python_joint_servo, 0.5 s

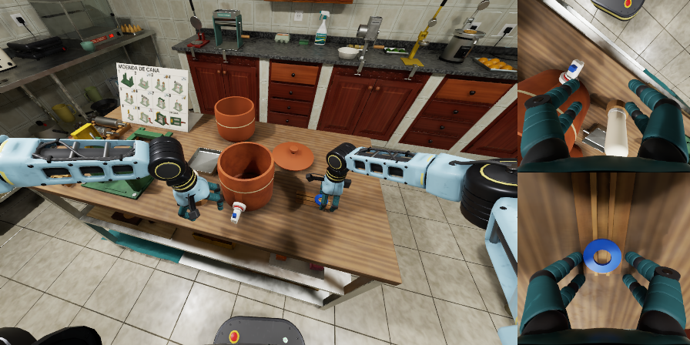R joints 87 34 -117 73 93 -65 51, 539 -235 16, -1 -7 -100, 98 -19 0, 57, tips 19 -36 131, 19 37 131, -19 37 131, -19 -36 131. L joints 110 56 -121 124 88 -63 -1, 416 175 136, 11 -11 -99, -38 91 -15, 65, tips 19 41 131, 19 -40 131, -19 -41 131, -19 41 131. Torso joints 734. Base. Camera 133 4 612, 67 3 -74, 5 -100 0
right.servo_j([1.519, 0.589, -2.039, 1.279, 1.629, -1.133, 0.885])
right.gripper.move(0.057)
right.move_thumb(0.019, -0.036, 0.131)
right.move_index(0.019, 0.037, 0.131)
right.move_middle(-0.019, 0.037, 0.131)
right.move_ring(-0.019, -0.036, 0.131)
left.servo_j([1.921, 0.972, -2.114, 2.156, 1.540, -1.107, -0.019])
left.gripper.move(0.065)
left.move_thumb(0.019, 0.041, 0.131)
left.move_index(0.019, -0.040, 0.131)
left.move_middle(-0.019, -0.041, 0.131)
left.move_ring(-0.019, 0.041, 0.131)
torso.move(0.734)
base.move(0.000, 0.000, 0.000)

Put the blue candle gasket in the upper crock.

right.servo_j([1.520, 0.588, -2.039, 1.280, 1.627, -1.134, 0.887])
right.move_thumb(0.019, -0.037, 0.130)
right.move_index(0.019, 0.036, 0.130)
right.move_ring(-0.019, -0.037, 0.132)
left.servo_j([2.033, 1.128, -2.131, 2.154, 1.633, -1.239, 0.241])
left.move_index(0.019, -0.041, 0.131)
torso.move(0.733)
